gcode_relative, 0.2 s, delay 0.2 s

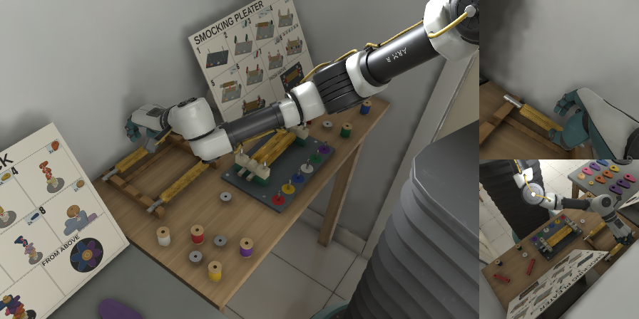R 395 -657 70, 11 -29 -95, 35 -89 31, 32, tips 15 23 124, 24 70 125, 7 70 125, -10 40 66, -21 39 60. Base. Camera 614 100 789, -39 -58 -71, -85 52 3

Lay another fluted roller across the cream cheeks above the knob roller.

G91 G1 X2.4 Y-4.6 Z-15.5 A0.0 B0.0 C0.0 S31.9
